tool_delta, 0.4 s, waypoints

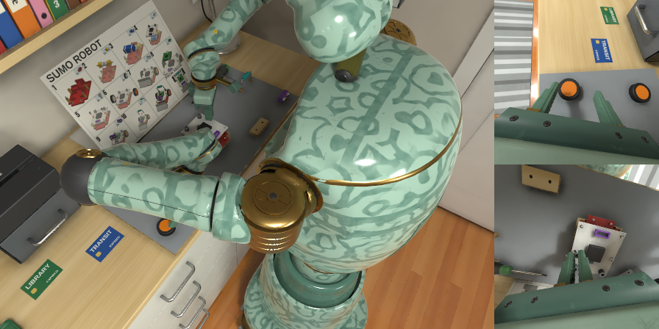R -105 797 743, 1 100 -1, -11 -1 -99, 8. L -203 838 442, -49 76 -43, -65 1 76, 66. Base. Camera 897, 0 82 58, 100 -1 0

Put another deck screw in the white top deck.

R498500500500499499492 L509486513508509492500 B500500500
